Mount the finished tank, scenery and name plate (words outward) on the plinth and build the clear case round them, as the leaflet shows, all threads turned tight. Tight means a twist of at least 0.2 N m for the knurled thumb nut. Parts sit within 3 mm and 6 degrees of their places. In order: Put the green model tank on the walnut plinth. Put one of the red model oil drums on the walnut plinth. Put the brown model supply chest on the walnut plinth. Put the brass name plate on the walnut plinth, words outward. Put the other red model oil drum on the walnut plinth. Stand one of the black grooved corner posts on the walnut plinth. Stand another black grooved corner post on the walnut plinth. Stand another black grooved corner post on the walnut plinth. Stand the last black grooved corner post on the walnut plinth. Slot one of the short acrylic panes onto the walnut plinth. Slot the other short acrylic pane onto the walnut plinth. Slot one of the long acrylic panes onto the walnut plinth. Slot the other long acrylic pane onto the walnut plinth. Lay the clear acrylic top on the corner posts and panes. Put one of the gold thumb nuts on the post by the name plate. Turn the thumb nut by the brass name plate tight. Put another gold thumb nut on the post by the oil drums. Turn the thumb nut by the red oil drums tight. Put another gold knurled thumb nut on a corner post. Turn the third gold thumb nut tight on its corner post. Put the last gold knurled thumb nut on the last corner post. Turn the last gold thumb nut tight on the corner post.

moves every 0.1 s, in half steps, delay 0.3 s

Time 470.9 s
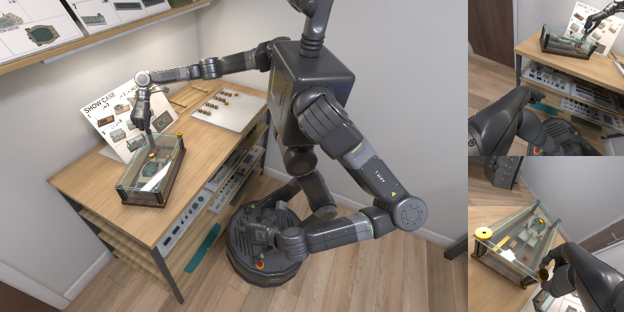C544 R399672461498600496492496400009t507529625i522561626m507545569r490541562l478541555e472618507 L521690357513566574598479502096t515512623i521394624m504394625r487393622l472396602e613639337

Rt503500500i496501500
Rt501497500i498503500
Rt500496499i499504499
Rt498497499i503503499
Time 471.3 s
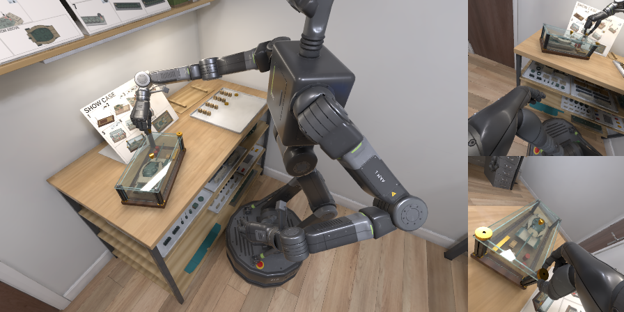C544 R399672461498600496492496400011t514527624i516563626m507545569r490541562l478541555e472618507 L521690357513566574598479502096t515512623i521394624m504394625r487393622l472396602e613639337

Rt492500500i509501500
Rt486504500i513496500
Rt486507500i513493500
Rt493509500i507492500
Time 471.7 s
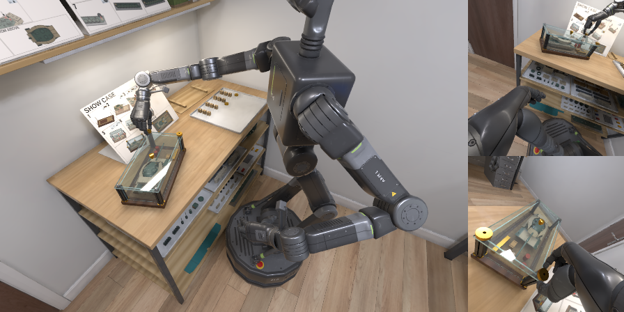C544 R399672461498600496492496400017t513524624i517567625m507545569r490541562l478541555e472618507 L521690357513566574598479502096t515512623i521394624m504394625r487393622l472396602e613639337

Rt502511500i499490499
Rt510514499i493486496
Rt512514498i492485495
Rt513509499i494489496
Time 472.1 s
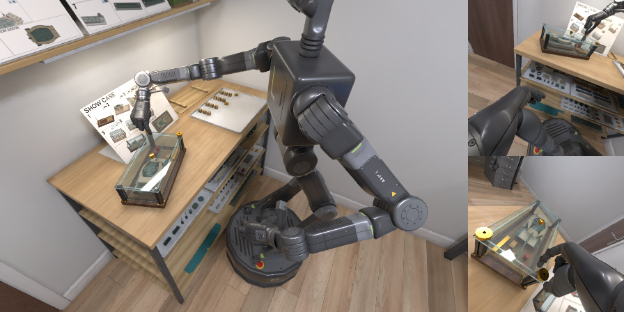C544 R399672461498600496492496400006t499531624i531560625m507545569r490541562l478541555e472618507 L521690357513566574598479502096t515512623i521394624m504394625r487393622l472396602e613639337

Ri494490496
Rt513509498i493490495
Rt514511497i493489495
Rt513512496i493489494
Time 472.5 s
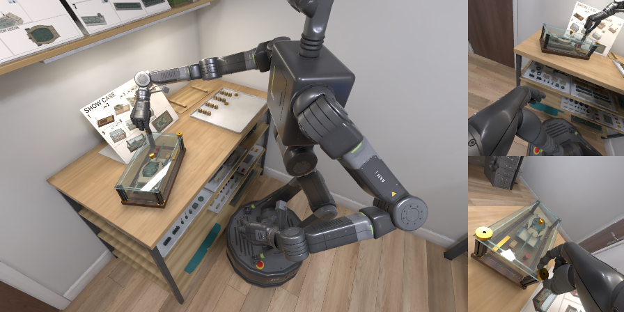C544 R399672461498600496492496400003t502533624i528557625m507545569r490541562l478541555e472618507 L521690357513566574598479502096t515512623i521394624m504394625r487393622l472396602e613639337

Rt513513495
Rt512515495i495487494
Rt511516495
Ri498485495
